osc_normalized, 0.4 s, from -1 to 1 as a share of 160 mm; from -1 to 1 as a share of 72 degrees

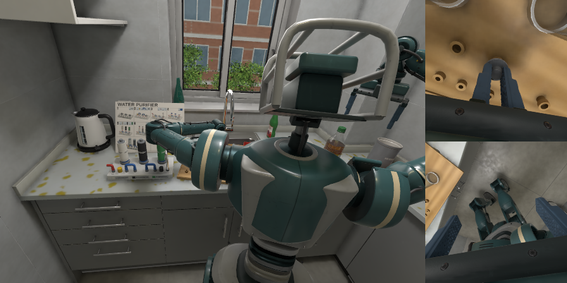R 281 -249 459, 0 0 -100, -48 -88 0, 110. L 441 273 56, 0 0 -100, 35 -94 0, 14. Base. Camera -428 116 686, 85 17 -50, 24 -97 7

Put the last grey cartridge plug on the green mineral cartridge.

[0.000, 0.000, 0.000, 0.000, 0.000, 0.000, -1.00, -0.085, 0.345, 0.308, 0.000, 0.000, 0.000, 0.99, 0.000, 0.000, 0.000]
